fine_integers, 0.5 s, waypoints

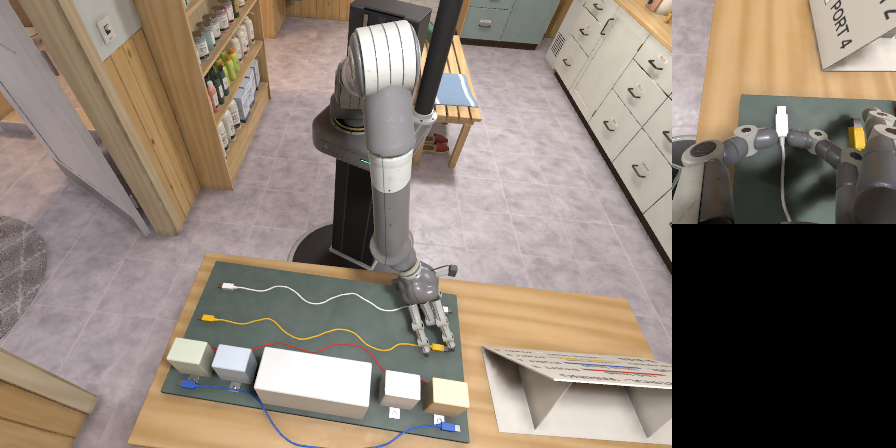R 341 423 24, -10 59 -80, 94 31 11, 10, tips 0 -20 158, 30 107 170, 0 14 159, -30 119 161. Base. Camera 850 355 886, -56 -28 -78, -49 87 4
34104,42282,2374,-14978,-21508,-6260,1003,0,-1981,15753,3034,10721,17008,0,1352,15947,-3034,11945,16139,0,0,0

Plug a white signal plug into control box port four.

34144,41916,6930,-14975,-21449,-6219,0,0,-851,15175,3034,9484,17600,0,-282,15044,-3034,10601,17057,17,0,-7
